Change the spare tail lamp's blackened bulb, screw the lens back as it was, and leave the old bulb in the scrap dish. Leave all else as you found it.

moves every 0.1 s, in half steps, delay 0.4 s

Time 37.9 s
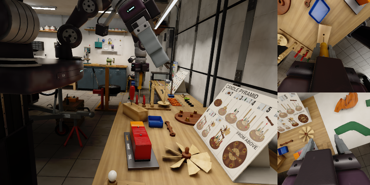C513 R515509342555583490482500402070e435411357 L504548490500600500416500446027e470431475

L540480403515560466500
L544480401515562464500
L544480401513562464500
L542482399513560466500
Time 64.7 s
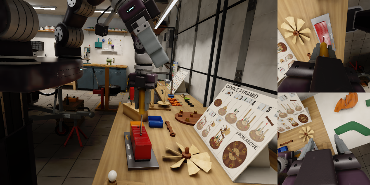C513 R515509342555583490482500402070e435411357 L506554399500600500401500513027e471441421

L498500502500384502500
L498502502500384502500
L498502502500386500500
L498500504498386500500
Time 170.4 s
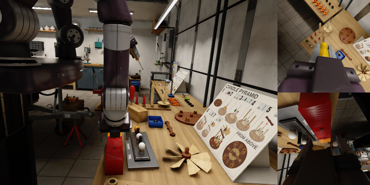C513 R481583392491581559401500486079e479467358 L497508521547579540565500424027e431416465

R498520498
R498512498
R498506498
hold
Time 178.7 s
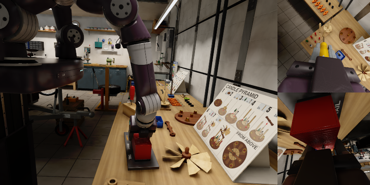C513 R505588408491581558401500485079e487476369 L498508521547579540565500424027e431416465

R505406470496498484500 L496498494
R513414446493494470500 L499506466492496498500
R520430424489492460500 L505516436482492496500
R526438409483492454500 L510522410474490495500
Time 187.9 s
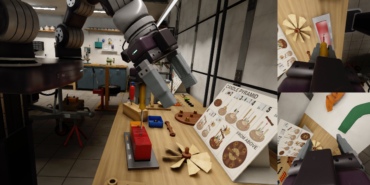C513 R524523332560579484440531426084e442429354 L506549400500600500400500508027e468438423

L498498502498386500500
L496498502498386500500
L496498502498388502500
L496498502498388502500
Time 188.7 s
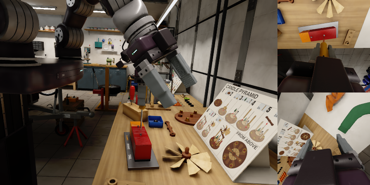C513 R524523332560579484440531426084e442429354 L506549400500600500502500400027e469438423

L498498502498392502500
L498498502498418500500
L498498502500448500500
L498498504500474500500
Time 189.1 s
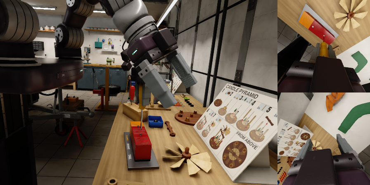C513 R524523332560579484440531426084e442429354 L506549400500600500575500434027e468438423

L498498506
L498498506
hold
L498498504
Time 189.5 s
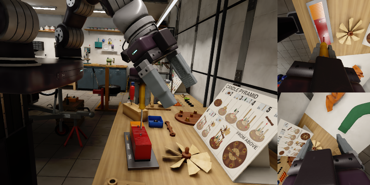C513 R524523332560579484440531426084e442429354 L506549400500600500596500473027e468438423

hold
hold
hold
hold
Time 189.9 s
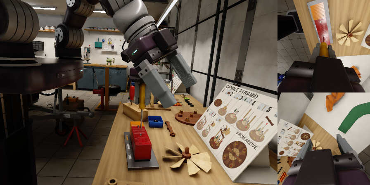C513 R524523332560579484440531426084e442429354 L506549401500600500596500473027e469438424

L498510496500504500500
L498518492500508500500
L498516494
L498508498
L498508500
L498510502500502500500
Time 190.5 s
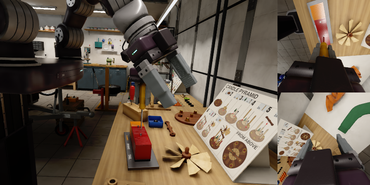C513 R524523332560579484440531426084e442429354 L506551400500600500596500471027e469439423

L498506502500516500500
L496504502500534498500
L496504502500568498500
L498504502500596500500
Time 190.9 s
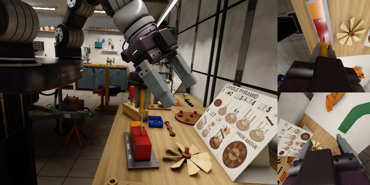C513 R524523332560579484440531426084e442429354 L506553399500600500595500469027e470441422

L498504502502610500500
L498504504502614498500
L496504504500614498500
L498504504500614498500
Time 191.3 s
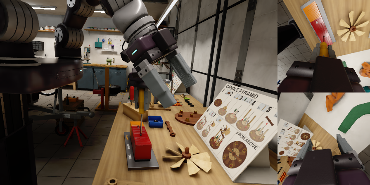C513 R524523332560579484440531426084e442429353 L506553399500600500584500445027e470441422

L498504504502614498500
L498504502502614498500
L498504502502614498500
L498504504502616498500
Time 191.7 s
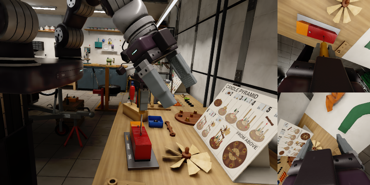C513 R524523332560579484440531426084e442429353 L506554399500600500507500400027e470441422

L500504504502616498500
L500504502502614498500
L500504502502614498500
L498504502502614498500
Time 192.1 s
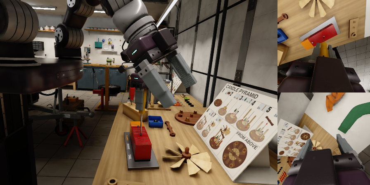C513 R524523332560579484440531426084e442429353 L506554400500600500431500428027e470441422

L498504502502614498500
L498504502500614498500
L500504502500614498500
L500504502500614498500
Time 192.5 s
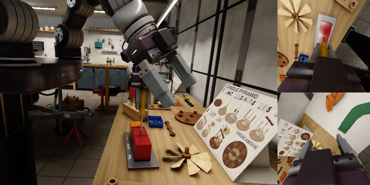C513 R524523332560579484440531426084e442429353 L506554400500600500400500503027e470441422

L498504502502614498500
L498504502502614498500
L498504502500616498500
L498502502500606498500
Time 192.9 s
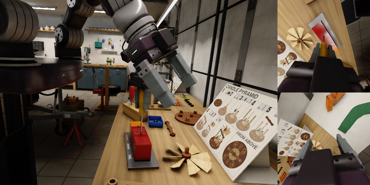C513 R524523332560579484440531426084e442429353 L507554400499600500427500569027e470441422

L498498502500562498500
L498492502500510500500
L498490502500452500500
L498494502500410500500
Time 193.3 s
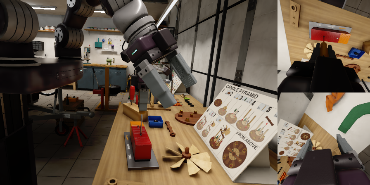C513 R524523332560579484440531426084e442429353 L507554399499600500512500599027e470441422

L498498502500392500500
L498498502498388500500
L498498502498388500500
L496498502500388502500
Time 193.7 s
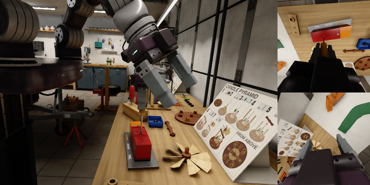C513 R525523332560579484440531426084e442429354 L507553400500600500505500600027e470441422

L496498502500388502500
L498498502498386500500
L498498502498386500500
L496498502498388502500
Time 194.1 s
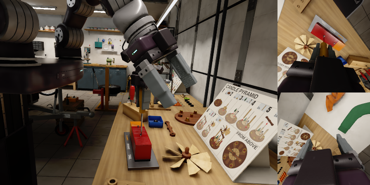C513 R524523332560579484440531426084e442429354 L507553400500600500430500572027e470441422

L496498502500388502500
L496498502500386502500
L498498500498386500500
L498498500498388500500
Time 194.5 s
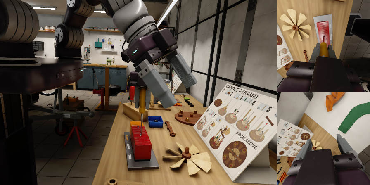C513 R524523332560579484440531426084e442429354 L507553400500600500400500506027e470440422

L496498502498388500500
L496498502498388502500
L498498500498386502500
L498498500500386502500
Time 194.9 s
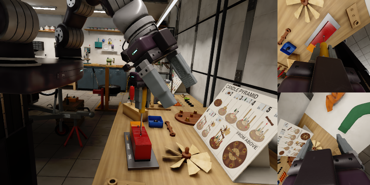C513 R524523332560579484440531426084e442429354 L506553400500600500436500423027e469440422

L498498500500388500500
L500498502498388500500
L498498502498386500500
L498498502498392500500
